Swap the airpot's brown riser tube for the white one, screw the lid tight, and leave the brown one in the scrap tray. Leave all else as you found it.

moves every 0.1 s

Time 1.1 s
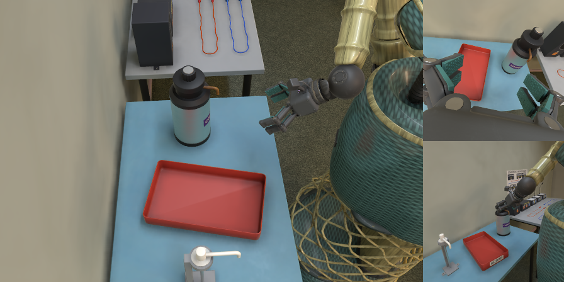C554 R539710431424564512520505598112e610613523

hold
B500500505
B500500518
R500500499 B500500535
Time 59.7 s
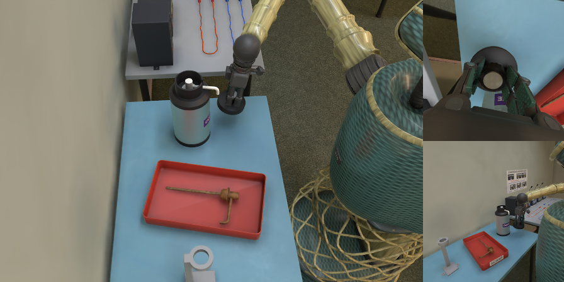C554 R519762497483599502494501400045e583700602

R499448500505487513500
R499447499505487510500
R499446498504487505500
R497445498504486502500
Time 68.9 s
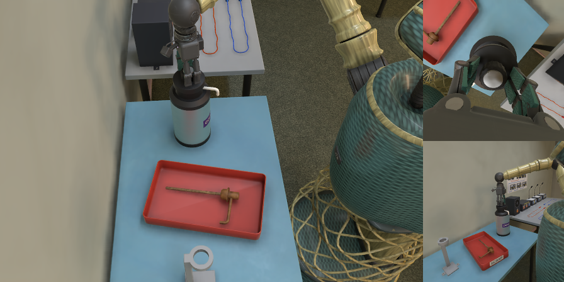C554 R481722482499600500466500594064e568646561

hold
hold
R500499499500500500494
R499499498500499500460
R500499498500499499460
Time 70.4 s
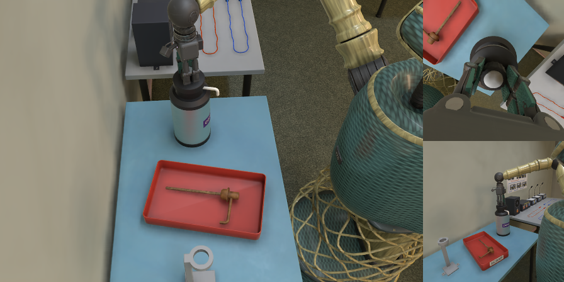C554 R481721481500600500465500594045e567646561

R499519500500512500500
R499520500500526500500e503491491
R499520500500538500500
R499520500500545501500
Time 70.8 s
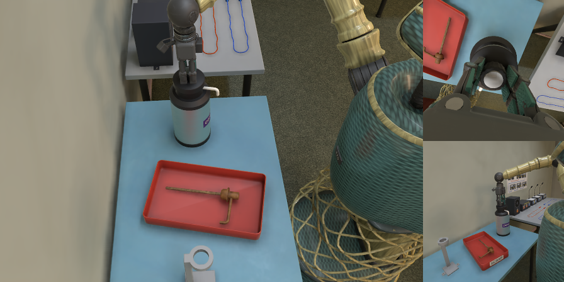C554 R481721481500600500506500600045e570642557

R499520500501549501500
R499519500501549501500
R499519500501549500500
R499519500501550500500
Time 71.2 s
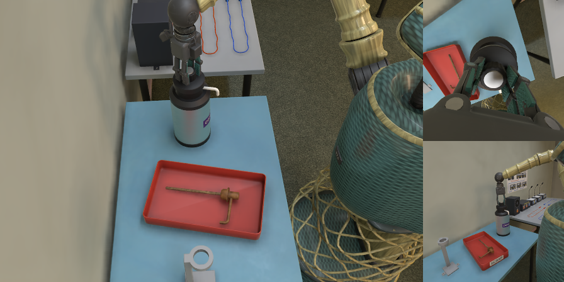C554 R481722481500600499570501571045e574633548

R499519500501550500500
R499519500501549500500
R499519501502549500500e506477459
R499519501502548500500e504479459
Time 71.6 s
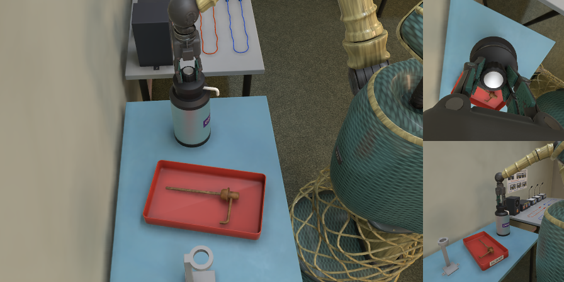C554 R481722481500600499600500506045e579623535

R499519500502544500500e499491478
R499519500502538500500e493503500
R499519501501531500500e491509511
R499519501501527500500e492505503
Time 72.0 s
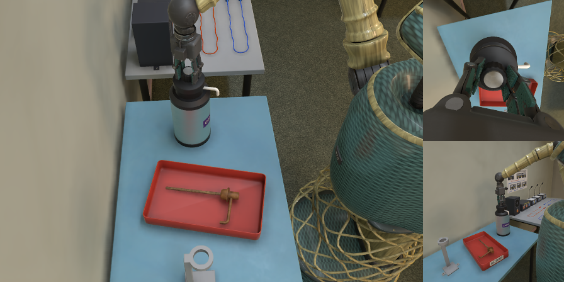C554 R481722481500600499590500456045e580622533

R499519501501521500500e495499492
R498519500502517500500e496496487
R498519500502514500500e496496487
R498519501501511500500e496497487
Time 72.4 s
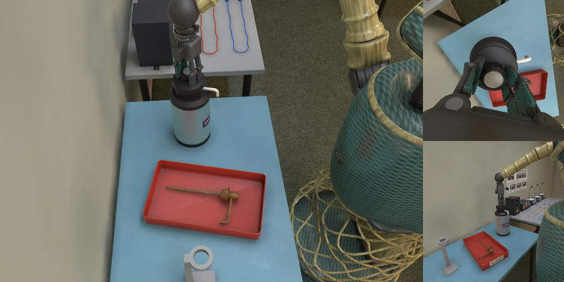C554 R481722481500600499578500438045e580620531

R499519501501508500500e496498489
hold
hold
hold
hold
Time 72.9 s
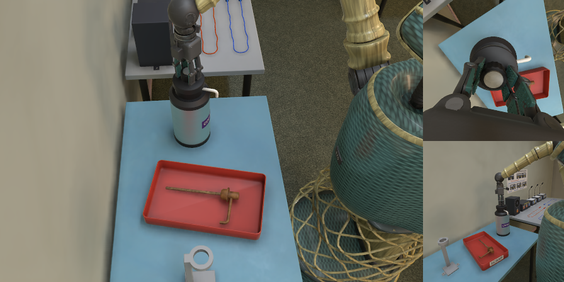C554 R481722481499600499576500435045e580620529

R499519502501509500500
R499519502501515500500
R500519501502515499500
R500519501502511499500
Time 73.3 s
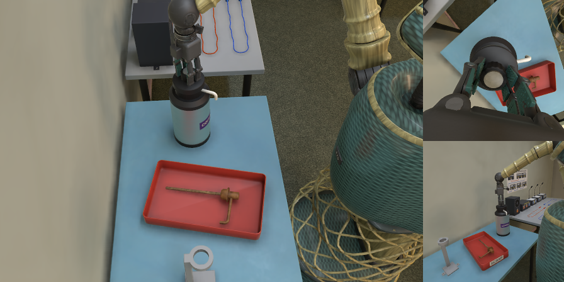C554 R481722481499600499566500425045e581618526

R499519502501507499500
hold
R499519502501503499500
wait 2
R500510501501501499500
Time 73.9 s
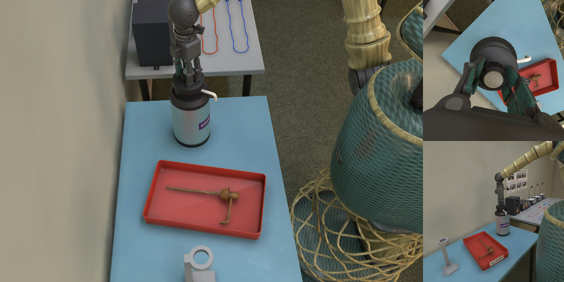C554 R481722481499600499564500423045e581618525

R500503500
R500501500501500499500
R501500500501500499535
R501499500
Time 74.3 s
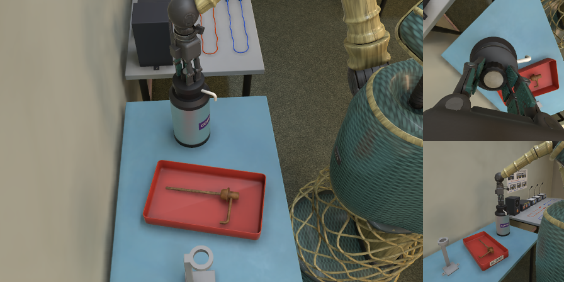C554 R481722481499600499563500423045e582617524

hold
R500500499
hold
hold
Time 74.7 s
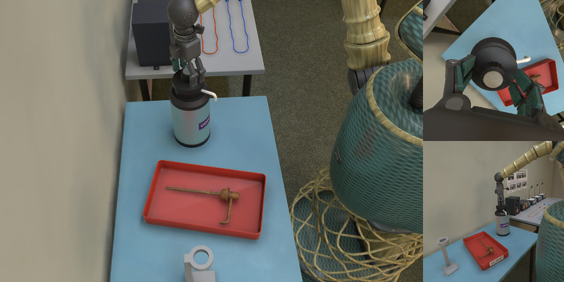C554 R481722481500600500563500423080e582617524

R500499500
R500493500500498500500
R500485499500496501532
R502472499500493502500
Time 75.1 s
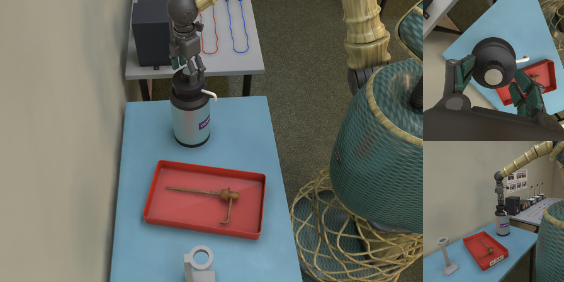C554 R481719481500600500566500425082e583617524

R505461500501490504500
R509462500501489508500
R513470500501490512500e533499525
R514477500501492512500e523513548
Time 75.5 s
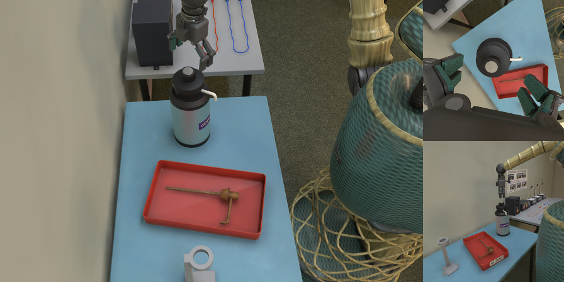C554 R485703481488599501576510435112e595615531

R512481500501493511500e511526560
R509484501501493510500e505529556
R508487500501494508500e503524542
R507489498500496506500e502517529
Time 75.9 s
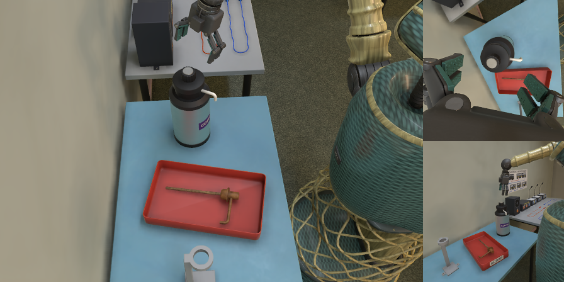C554 R489696481473596500579522443112e598625553

R504494498e499513519
R501498500500499501500e496510511
Re497505506
hold
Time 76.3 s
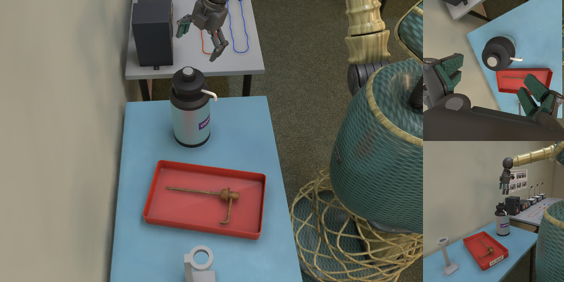C554 R490694481470595500580525445112e598630559

hold
hold
hold
hold
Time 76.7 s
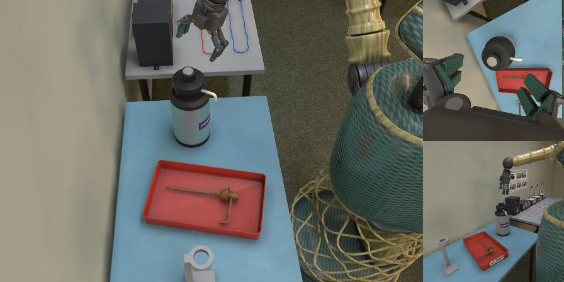C554 R490694481470595500580525445112e598630559

hold
hold
hold
hold
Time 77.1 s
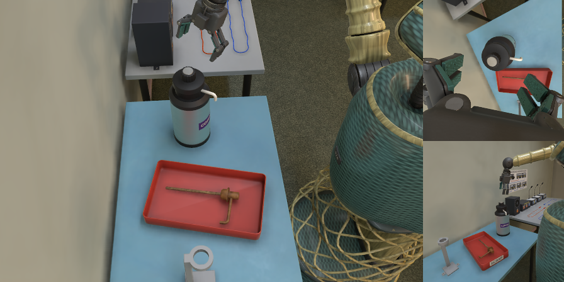C554 R490694481470595500580525445112e598630559

done
